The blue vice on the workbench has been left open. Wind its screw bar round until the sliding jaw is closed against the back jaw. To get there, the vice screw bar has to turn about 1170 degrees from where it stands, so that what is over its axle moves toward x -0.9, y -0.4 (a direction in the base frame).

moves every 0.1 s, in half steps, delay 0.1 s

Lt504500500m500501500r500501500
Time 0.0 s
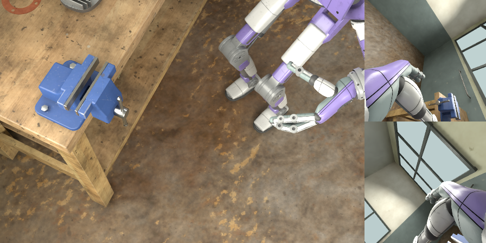C567 R478678413508507401404473490096t515488623i521606624m504606625r487607622e472749486 L551714356408516535528466590097t515512623i521394624m504394625r487393622e632766380

Lt516493501m500513501r500509502
Lt516483502r499513503
Lt512471503m499511501r496514502
Lt507470501m499513500r496514501
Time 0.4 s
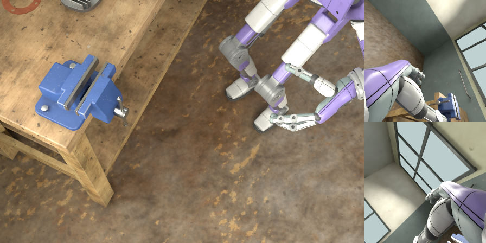C567 R478678413508507401404473490096t515488623i521606624m504606625r487607622e472749486 L551714356408516535528466590087t530501625i521394624m504405626r487403624e632766380

Lt506467496m500513499r498514501
Lt505468493m501513499r500513500
Lt504469489m501513498r501513499
Lt502471485m501512497r502513498
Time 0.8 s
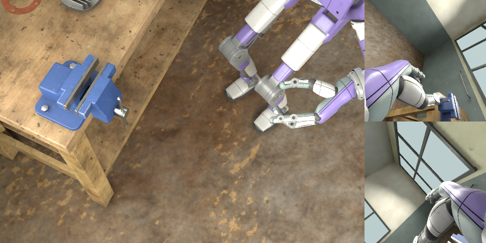C567 R478678413508507401404473490096t515488623i521606624m504606625r487607622e472749486 L551714355408516535528466590039t537461621i521394624m504420626r484420625e632766380

Lt500473483m501512497r502513498
Lt498476480m500512496r502512497
Lt497479478m500512495r502512496
Lt497486483m500511495r502512496
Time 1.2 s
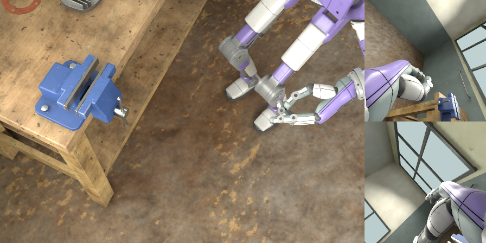C567 R478678413508507401404473490096t515488623i521606624m504606625r487607622e472749486 L551714355408516535528466590000t537427600i521394624m505436621r486437621e632766380

Lm500511494r501511495
L485510497493504501500t501498496m500510494r501511494
L458524494479512503500t505500497m500510493r501511494
L442534492469518503500t503500498m501509493r502510493
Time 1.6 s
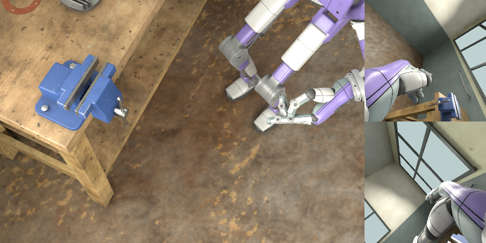C567 R478678413508507401404473490096t515488623i521606624m504606625r487607622e472749486 L548716355408517537531470590000t537417587i521394624m504450614r488451615e631766380

L437538491466518503500t504500498m501509492r502510493
L437538491467518505500t503500498m502508492r501509492
L435536492467518505500t504500498m501508491r501509492
L437534494469518503500t503500498m500507491r501508492
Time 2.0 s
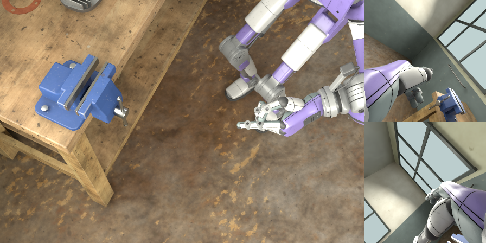C567 R478678413508507401404473490096t515488623i521606624m504606625r487607622e472749486 L535724354414524544544493590000t542417584i521394624m506461604r490464605e626771382

L435536495467518502500t503499499m499506491r501507491
L435536495466516503500t503500499m499506491r501507491
L435534495467516505500t497501502m500505491r501506491
L436534497467518505500t497501502m500504491r501505491
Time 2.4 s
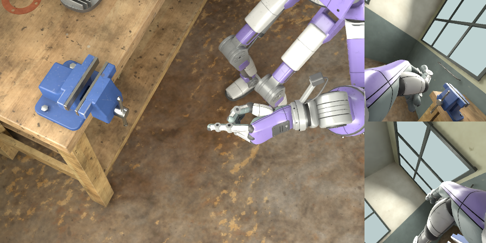C567 R478678413508507401404473490096t515488623i521606624m504606625r487607622e472749486 L521732353419534548555516582000t546416583i521394624m505470592r491473594e620772381

L436534500467518505500m500502493r501503493e454506492
L435532501466518503500t497500501m500501494r500501494e449506493
L433532502467518502500t497500501m500500495r500500495
L435530504469518503500m500499496r500500496
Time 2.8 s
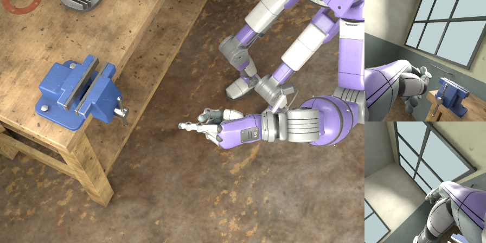C567 R478678413508507401404473490096t515488623i521606624m504606625r487607622e472749486 L507739353425544550565536567000t541417585i521394624m506472583r492477585e610773379

L436530505469518503500t497500501m500499497r500500496
L434530507466516503500m500498497r500499496
L434528509466516503500m500498497r500499496
L435526514467518505500m500498497r500499496
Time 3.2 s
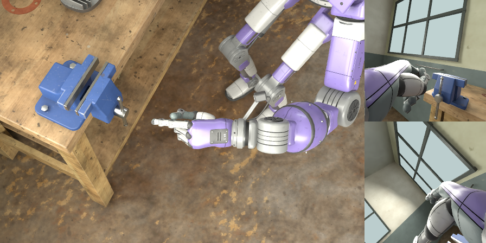C567 R478678413508507401404473490096t515488623i521606624m504606625r487607622e472749486 L493746354430554548572551547000t538417586i521394624m506471578r492476579e599772377

L434526515467518505500m500498496r500499496
L432526516476512502500
L432524519487506500500m500498497r500499497
L443520520m500498497r500498497
